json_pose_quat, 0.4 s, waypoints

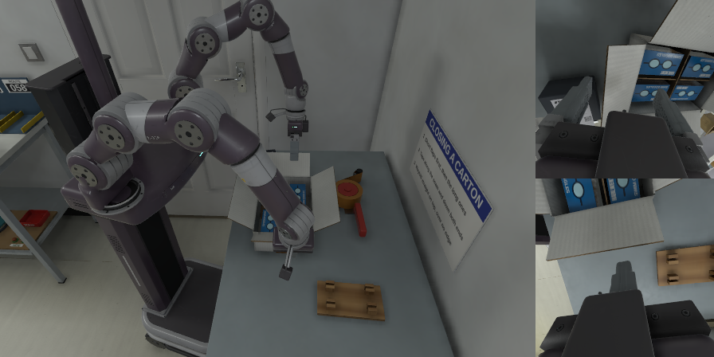R 483 -101 161, -10 32 -94, 97 26 -2, 0. L 378 309 176, 6 -25 -97, 23 -94 26, 94. Base. Camera 609 -596 868, -26 70 -66, 95 32 -4
{"right": {"position": [0.483, -0.101, 0.161], "rotation": [0.141, -0.600, -0.781, -0.099], "gripper": 0.000}, "left": {"position": [0.378, 0.309, 0.176], "rotation": [0.129, 0.984, 0.119, 0.016], "gripper": 0.094}, "base": [0.000, 0.000, 0.000]}

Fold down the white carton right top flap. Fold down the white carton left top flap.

{"right": {"position": [0.473, -0.074, 0.130], "rotation": [0.139, -0.607, -0.776, -0.102]}, "left": {"position": [0.384, 0.286, 0.149], "rotation": [0.129, 0.984, 0.119, 0.015]}}
